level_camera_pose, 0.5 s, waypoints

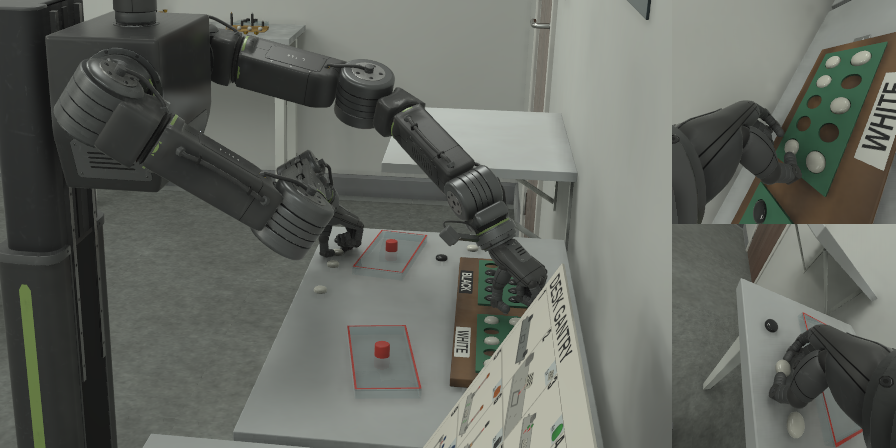R 11 679 1737, 0 100 0, 75 0 66, 8, tips 14 24 90, 15 53 91, 6 37 60, -8 33 53, -18 33 48. L 283 650 1413, 0 100 0, -79 0 62, 16, tips 15 -19 91, 14 -58 92, 6 -37 55, -9 -35 48, -19 -35 43. Base. Camera 1456, 0 33 94, 100 -1 0
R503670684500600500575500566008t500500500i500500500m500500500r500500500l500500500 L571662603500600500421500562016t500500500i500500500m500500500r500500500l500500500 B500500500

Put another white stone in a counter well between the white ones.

R508661678500600500577500564000t501506498i501493498m500500495r500500497l500500497 L569656629500600500421500562016i499498500m500501507r500501507l501501506
